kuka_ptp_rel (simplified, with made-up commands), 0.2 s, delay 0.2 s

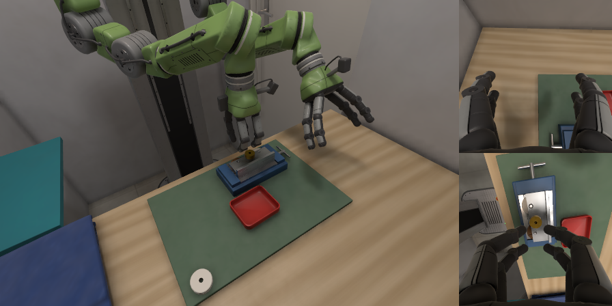R joints -30 2 59 48 125 141 160, 492 42 129, 0 -1 -100, 100 -9 0, 27, tips 18 -22 146, 18 21 147, -18 21 147, -18 -21 147. L joints 3 -21 57 76 25 -79 109, 626 223 160, 71 0 -71, 0 -100 0, 126, tips 18 74 147, 18 -74 147, -18 -74 147, -18 74 147. Torso joints 745. Base. Camera 891 -181 494, -68 31 -66, 48 87 -9

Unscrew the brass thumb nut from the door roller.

R: PTP_REL {A1 -0.46, A2 1.48, A3 -1.11, A4 -0.86, A5 0.11, A6 -0.43, A7 0.71}
R: GRIP(27.4)
L: PTP_REL {A1 0.87, A2 0.64, A3 -0.37, A4 -0.70, A5 0.79, A6 0.31, A7 -0.86}
SET_base({forward -0.7, left -1.3, turn_left -0.07})
